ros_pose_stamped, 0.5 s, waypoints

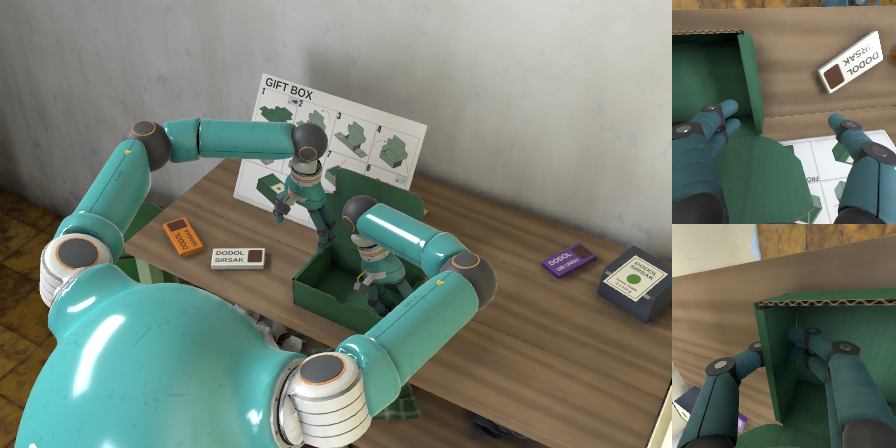R 524 -124 806, -1 -40 -92, 2 92 -40, 6, tips 0 -13 144, 12 9 144, -12 10 144. L 563 130 883, 2 11 -99, 10 99 11, 100, tips 0 59 146, 12 -58 147, -12 -58 147. Base. Camera -532 -623 2032, 65 40 -65, 52 -85 0
right_pose: {position: {x: 0.5237, y: -0.1243, z: 0.8057}, orientation: {x: -0.013, y: -0.979, z: 0.202, w: 0.002}}
right_gripper: {position: 0.0056}
right_thumb: {thumb_x: 0.0000, thumb_y: -0.0130, thumb_z: 0.1442}
right_index: {index_x: 0.0115, index_y: 0.0093, index_z: 0.1438}
right_middle: {middle_x: -0.0115, middle_y: 0.0101, middle_z: 0.1442}
left_pose: {position: {x: 0.5629, y: 0.1296, z: 0.8826}, orientation: {x: 0.049, y: 0.997, z: 0.057, w: 0.007}}
left_gripper: {position: 0.1002}
left_thumb: {thumb_x: 0.0000, thumb_y: 0.0591, thumb_z: 0.1455}
left_index: {index_x: 0.0115, index_y: -0.0581, index_z: 0.1467}
left_middle: {middle_x: -0.0115, middle_y: -0.0582, middle_z: 0.1468}
base: {forward: 0.0000, left: 0.0000, turn_left: 0.000}

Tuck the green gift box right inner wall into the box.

right_pose: {position: {x: 0.5294, y: -0.1197, z: 0.8035}, orientation: {x: -0.003, y: -0.988, z: 0.155, w: 0.003}}
right_gripper: {position: 0.0139}
right_thumb: {thumb_x: 0.0000, thumb_y: -0.0177, thumb_z: 0.1439}
right_index: {index_x: 0.0115, index_y: 0.0147, index_z: 0.1439}
right_middle: {middle_x: -0.0115, middle_y: 0.0150, middle_z: 0.1442}
left_pose: {position: {x: 0.5496, y: 0.1661, z: 0.9278}, orientation: {x: -0.152, y: 0.983, z: -0.068, w: -0.078}}
left_gripper: {position: 0.0675}
left_thumb: {thumb_x: 0.0000, thumb_y: 0.0461, thumb_z: 0.1455}
left_index: {index_x: 0.0115, index_y: -0.0362, index_z: 0.1467}
left_middle: {middle_x: -0.0115, middle_y: -0.0365, middle_z: 0.1467}
base: {forward: 0.0003, left: -0.0001, turn_left: 0.000}
